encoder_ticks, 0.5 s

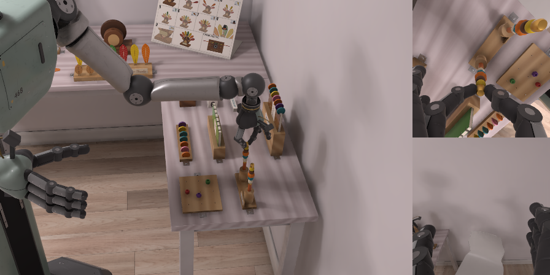R joints -25 60 69 141 -56 4 -172, 477 -345 651, 89 43 -18, 44 -90 2, 126, tips 0 -75 145, 23 74 147, 0 74 147, -23 74 147. L joints 35 9 13 66 -5 -102 46, 639 387 187, -1 0 -100, -53 -85 0, 7, tips 0 13 145, 23 -81 144, 0 -13 146, -23 -81 144. Torso joints 924. Base. Camera 899 -936 1334, -22 73 -64, 95 31 3
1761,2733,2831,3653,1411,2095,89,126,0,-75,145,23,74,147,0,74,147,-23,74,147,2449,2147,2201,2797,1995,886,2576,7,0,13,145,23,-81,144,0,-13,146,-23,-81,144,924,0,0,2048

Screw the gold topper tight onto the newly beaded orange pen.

1761,2734,2830,3653,1412,2095,89,126,0,-75,145,23,74,147,0,74,147,-23,74,147,2472,2140,2288,2763,1696,885,2129,0,0,3,140,23,-77,145,0,3,139,-23,-77,145,924,0,0,2048
